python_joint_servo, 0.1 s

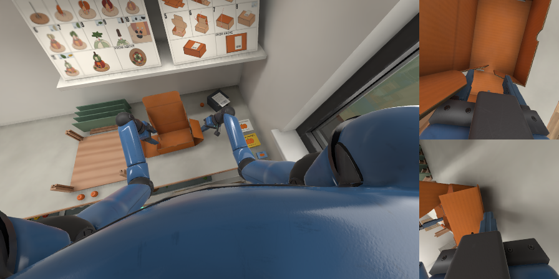R joints 0 13 80 39 -84 0, 549 -81 56, 15 63 -76, 3 -78 -63, 0. L joints 7 17 88 16 -104 -91, 544 213 87, 5 -27 -96, -100 -4 -4, 67. Torso joints 724. Base. Camera 87 -17 830, 44 -10 -89, -23 -97 0
right.servo_j([0.007, 0.230, 1.402, 0.682, -1.471, 0.005])
right.gripper.move(0.000)
left.servo_j([0.128, 0.302, 1.532, 0.287, -1.808, -1.592])
left.gripper.move(0.067)
torso.move(0.724)
base.move(0.000, 0.000, 0.000)

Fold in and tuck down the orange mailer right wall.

right.servo_j([0.047, 0.261, 1.267, 0.921, -1.454, -0.078])
left.servo_j([0.124, 0.301, 1.491, 0.271, -1.787, -1.595])
left.gripper.move(0.069)
